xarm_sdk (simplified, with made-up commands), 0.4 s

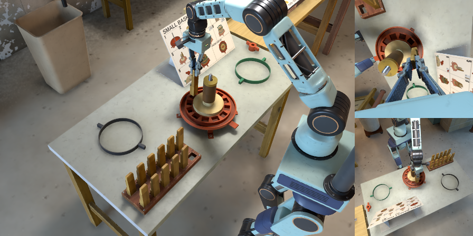R 560 -154 224, 0 0 -100, 98 -19 0, 11. Base. Camera 77 817 1176, 33 -56 -76, -87 -50 -1
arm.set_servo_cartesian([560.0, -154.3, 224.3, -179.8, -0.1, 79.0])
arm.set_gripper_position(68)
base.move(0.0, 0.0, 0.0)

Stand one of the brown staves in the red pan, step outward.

arm.set_servo_cartesian([559.4, -153.2, 198.2, -180.2, 0.3, 78.5])
arm.set_gripper_position(1)
